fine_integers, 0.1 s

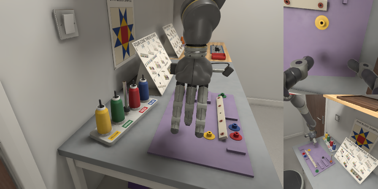R 545 19 109, 0 5 -100, -6 100 5, 65, tips 0 -45 176, 30 124 157, 0 43 178, -30 122 160. Base. Camera 511 503 404, 33 -83 -44, -94 -35 -4
54492,1907,10891,-869,31345,829,6523,0,-4536,17563,3034,12440,15699,0,4318,17769,-3034,12170,15970,0,0,0

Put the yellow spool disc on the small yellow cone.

49999,458,8930,215,31364,786,6550,0,-4596,17565,3034,12411,15730,0,4355,17773,-3034,12554,15596,-1,-1,0
